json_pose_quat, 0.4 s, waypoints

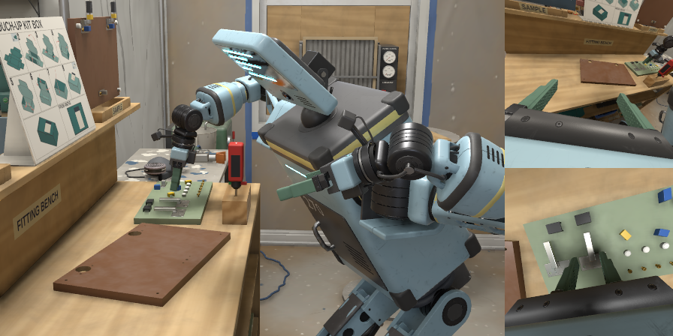R 356 -507 79, 19 -7 -98, -37 -93 0, 39. L 330 331 295, 61 -69 -39, -75 -66 -1, 110. Base. Camera 790 1328 600, -34 -91 -24, -94 35 0
{"right": {"position": [0.356, -0.507, 0.079], "rotation": [0.017, 0.977, -0.187, 0.098], "gripper": 0.039}, "left": {"position": [0.330, 0.331, 0.295], "rotation": [0.226, 0.759, -0.347, 0.502], "gripper": 0.110}, "base": [0.000, 0.000, 0.000]}

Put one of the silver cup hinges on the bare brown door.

{"right": {"position": [0.354, -0.510, 0.035], "gripper": 0.024}}
